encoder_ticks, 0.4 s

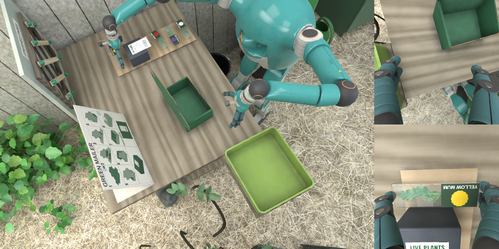R joints 114 71 -113 40 -57 69 -87, 644 -549 65, 19 -5 -98, -28 -96 0, 126, tips 0 -84 139, 12 82 141, -12 82 142. L joints 119 84 -78 110 -68 69 -66, 511 175 184, 22 -36 -91, -52 -83 21, 126, tips 0 76 145, 12 -74 146, -12 -74 146. Torso joints 413. Base. Camera 921 495 1254, -20 -35 -92, -71 69 -11
3345,2857,760,2499,1400,2834,1063,126,0,-84,139,12,82,141,-12,82,142,3400,2999,1160,3300,1269,2829,1293,126,0,76,145,12,-74,146,-12,-74,146,413,0,0,2048

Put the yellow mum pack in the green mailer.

3377,2858,764,2482,1389,2874,1058,126,0,-78,143,12,77,144,-12,76,145,3400,2999,1160,3301,1269,2829,1293,126,0,75,145,12,-74,146,-12,-74,146,413,0,0,2048
